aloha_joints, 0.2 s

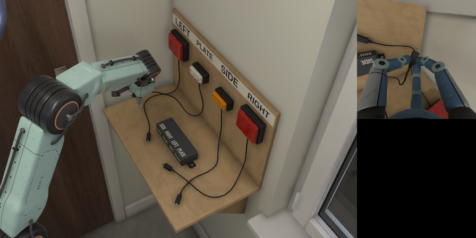R joints -28 15 92 28 46 -55, 453 357 145, 9 52 -85, 39 76 51, 5, tips 0 -22 145, 6 2 147, -3 2 146. Torso joints 164. Base. Camera 108 -615 1109, 31 60 -73, 89 -46 0
[-0.493, 0.267, 1.606, 0.491, 0.805, -0.960, 0.04, 0.000, -0.022, 0.145, 0.006, 0.002, 0.147, -0.003, 0.002, 0.146, 0.164, 0.000, 0.000, 0.000]

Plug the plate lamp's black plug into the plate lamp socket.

[-0.473, 0.174, 1.713, 0.492, 0.664, -1.055, 0.22, 0.000, 0.004, 0.131, -0.029, -0.016, 0.114, 0.028, -0.017, 0.114, 0.164, 0.000, 0.000, 0.000]
